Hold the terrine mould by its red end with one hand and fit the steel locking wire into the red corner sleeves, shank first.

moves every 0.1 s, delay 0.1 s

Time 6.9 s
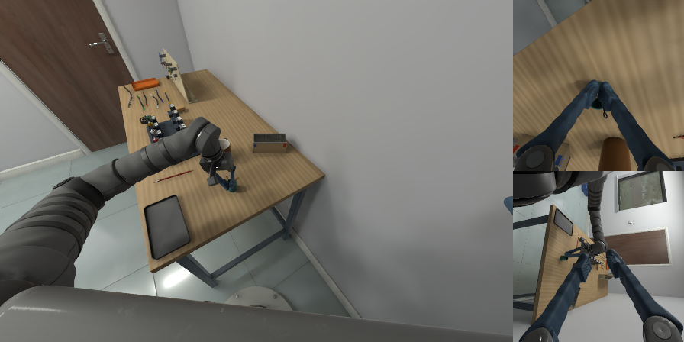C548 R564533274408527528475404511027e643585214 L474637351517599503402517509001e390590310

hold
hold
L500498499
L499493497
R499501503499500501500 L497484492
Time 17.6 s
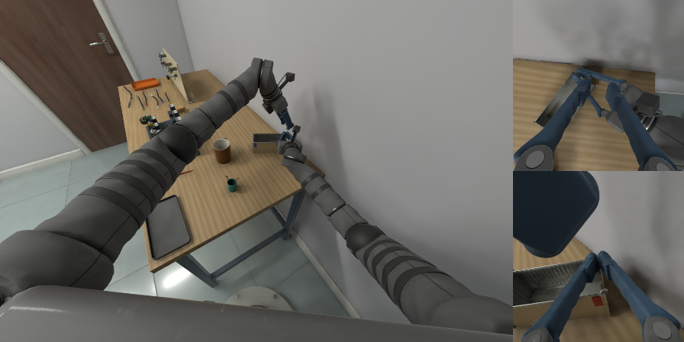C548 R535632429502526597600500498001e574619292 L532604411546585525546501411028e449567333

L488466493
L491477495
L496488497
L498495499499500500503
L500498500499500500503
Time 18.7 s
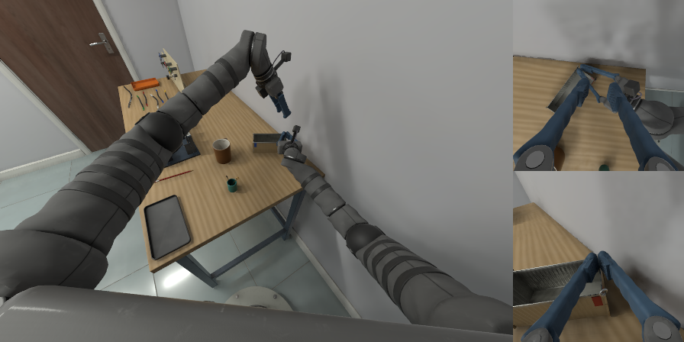C548 R535632429502526597600500498001e574619292 L527590408546585524546500411031e443561334

hold
R500500500500500500516
hold
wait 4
R500497500
R499493500
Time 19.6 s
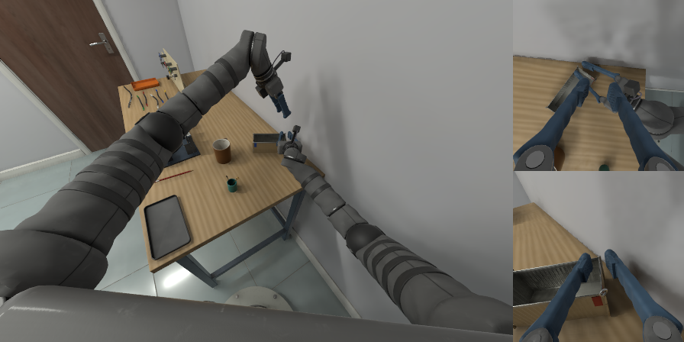C548 R536632429502526597600500498022e574619292 L527590408546585524546500411031e443561334

R500486499
R501478496
R504475488500500500504
R508478474
R511486464499500500507
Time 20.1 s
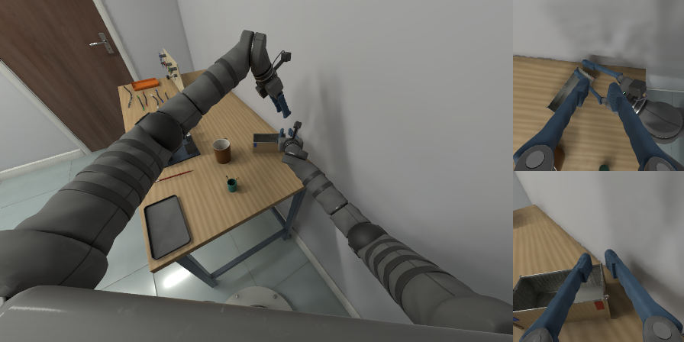C548 R536625427502526597600500498022e576619293 L527590408546585524546500411031e443561334

R512491459e519517471
R511494464500500500507
R508497473
R505498483
hold
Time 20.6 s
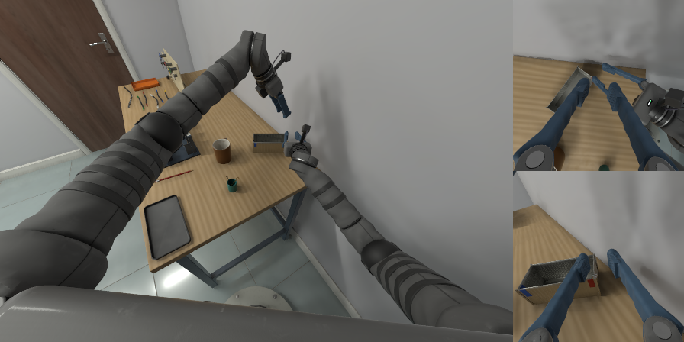C548 R540621413502526596600500498030e584624283 L527590408546585524546500411031e443561334

hold
hold
hold
R501499495
R503497489
R506493476
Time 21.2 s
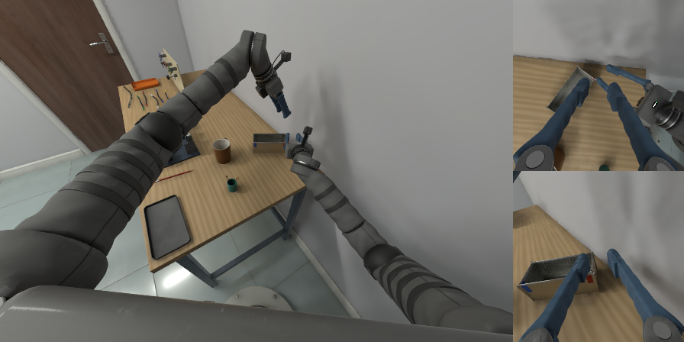C548 R541621411502526597600500498030e585625281 L527590408546585524546500411031e443561334

R508489466
R510488458
R509487457
R508489464
R506492475
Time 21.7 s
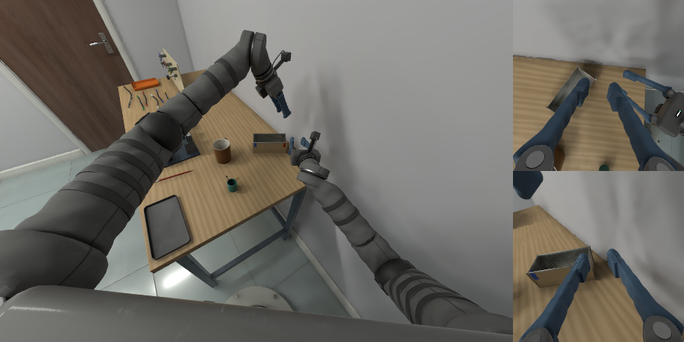C548 R544617397502526596600500498030e591628272 L527590408546585524546500411031e443561334

R504496486
R501498494
hold
hold
hold
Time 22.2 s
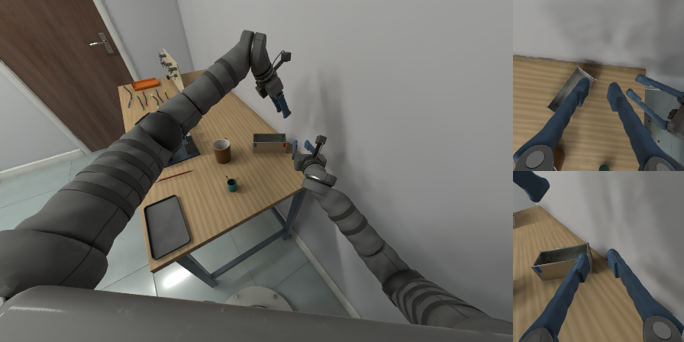C548 R545615390502526596600500498030e593629268 L527590408546585524546500411031e443561334

hold
hold
hold
hold
hold
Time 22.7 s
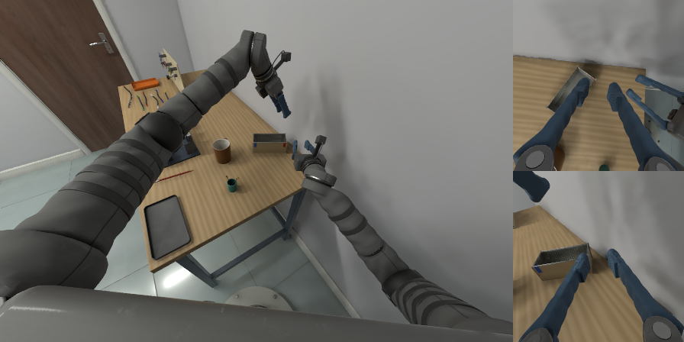C548 R545615390502526597600500498030e593629268 L527590408546585524546501411031e443561334

hold
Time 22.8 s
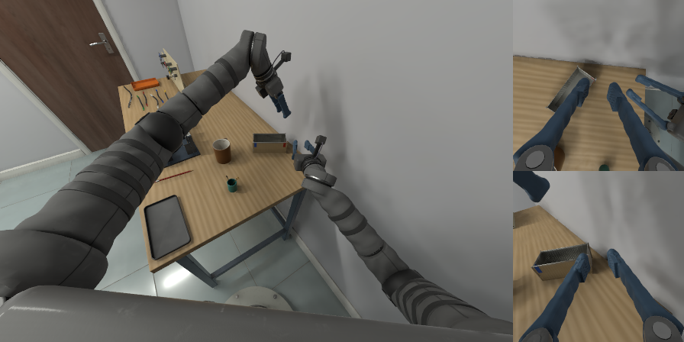C548 R545615390502526597600500498030e593629268 L527590408546585524546501411031e443561334

hold
hold
hold
hold
hold
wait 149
done
